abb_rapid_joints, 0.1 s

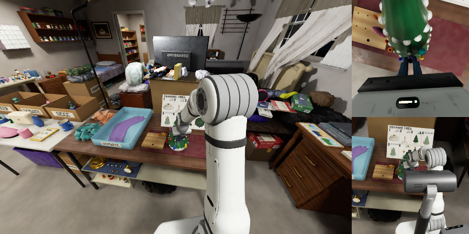R joints -3 17 120 -1 23 1, 569 29 150, 33 2 -94, 6 -100 0, 12. Torso joints 426. Camera 11 138 715, 81 -12 -57, -14 -99 0
MoveAbsJ [-3.4,17.5,119.6,-0.6,23.4,0.6], vmax, fine, tool0;
g_MoveTo 11.6;
Set_torso [426.0];

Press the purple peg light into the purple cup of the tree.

MoveAbsJ [-3.4,17.9,120.0,-0.6,22.6,0.6], vmax, fine, tool0;
g_MoveTo 0.0;
